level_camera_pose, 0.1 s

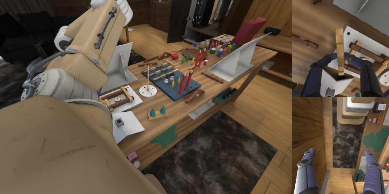R 382 233 -33, 0 100 0, -57 0 82, 126, tips 0 -74 146, 0 74 147. L -277 452 441, 0 100 0, 48 0 88, 11, tips 0 15 144, 0 -13 145. Base. Head 55 45. Camera 538, 0 71 70, 100 0 0
R596558242500600500443500582126t500500500i500500500 L431613360500600500548500588011t500500500i500500500 B500500500 E500500

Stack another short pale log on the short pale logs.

L439614363500600500574500568000t500478489i500534480
